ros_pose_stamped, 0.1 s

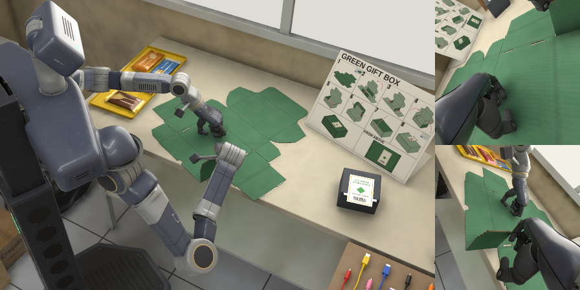R 450 -137 55, 6 10 -99, 52 85 12, 20, tips 17 23 107, 17 71 107, 6 43 74, -10 40 66, -22 39 59. L 546 46 -6, 1 -1 -100, -62 78 -1, 11, tips 16 -28 102, 18 -64 103, 6 -43 73, -10 -41 65, -21 -40 58. Base. Camera -227 -1014 1263, 43 56 -71, 81 -59 2
right_pose: {position: {x: 0.4498, y: -0.1367, z: 0.0553}, orientation: {x: 0.272, y: 0.961, z: 0.058, w: 0.015}}
right_gripper: {position: 0.0197}
right_thumb: {thumb_x: 0.0167, thumb_y: 0.0225, thumb_z: 0.1068}
right_index: {index_x: 0.0167, index_y: 0.0712, index_z: 0.1074}
right_middle: {middle_x: 0.0060, middle_y: 0.0432, middle_z: 0.0743}
right_ring: {ring_x: -0.0100, ring_y: 0.0399, ring_z: 0.0662}
right_little: {little_x: -0.0217, little_y: 0.0393, little_z: 0.0595}
left_pose: {position: {x: 0.5463, y: 0.0460, z: -0.0056}, orientation: {x: -0.329, y: 0.944, z: -0.005, w: 0.004}}
left_gripper: {position: 0.0106}
left_thumb: {thumb_x: 0.0159, thumb_y: -0.0283, thumb_z: 0.1021}
left_index: {index_x: 0.0182, index_y: -0.0644, index_z: 0.1032}
left_middle: {middle_x: 0.0061, middle_y: -0.0434, middle_z: 0.0727}
left_ring: {ring_x: -0.0095, ring_y: -0.0407, ring_z: 0.0646}
left_little: {little_x: -0.0213, little_y: -0.0395, little_z: 0.0580}
base: {forward: 0.0000, left: 0.0000, turn_left: 0.000}

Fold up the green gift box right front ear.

right_pose: {position: {x: 0.4504, y: -0.1143, z: 0.0644}, orientation: {x: 0.271, y: 0.961, z: 0.058, w: 0.015}}
right_thumb: {thumb_x: 0.0166, thumb_y: 0.0233, thumb_z: 0.1061}
right_index: {index_x: 0.0165, index_y: 0.0712, index_z: 0.1074}
right_middle: {middle_x: 0.0060, middle_y: 0.0434, middle_z: 0.0741}
right_ring: {ring_x: -0.0100, ring_y: 0.0400, ring_z: 0.0657}
right_little: {little_x: -0.0215, little_y: 0.0393, little_z: 0.0595}
left_pose: {position: {x: 0.5444, y: 0.0476, z: -0.0209}, orientation: {x: -0.330, y: 0.944, z: 0.000, w: -0.001}}
left_gripper: {position: 0.0188}
left_thumb: {thumb_x: 0.0171, thumb_y: -0.0235, thumb_z: 0.1061}
left_index: {index_x: 0.0174, index_y: -0.0701, index_z: 0.1071}
left_middle: {middle_x: 0.0061, middle_y: -0.0435, middle_z: 0.0725}
left_ring: {ring_x: -0.0095, ring_y: -0.0407, ring_z: 0.0647}
left_little: {little_x: -0.0211, little_y: -0.0395, little_z: 0.0580}
base: {forward: 0.0000, left: -0.0001, turn_left: 0.000}
